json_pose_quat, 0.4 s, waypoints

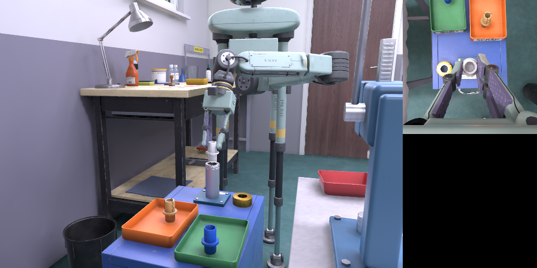R 713 -120 171, 46 -11 -88, -24 -97 0, 24. Camera 1540 -42 363, -97 -13 -20, -13 99 -1
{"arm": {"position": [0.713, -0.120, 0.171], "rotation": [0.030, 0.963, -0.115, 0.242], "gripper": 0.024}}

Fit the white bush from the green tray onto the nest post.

{"arm": {"position": [0.714, -0.120, 0.156], "gripper": 0.000}}
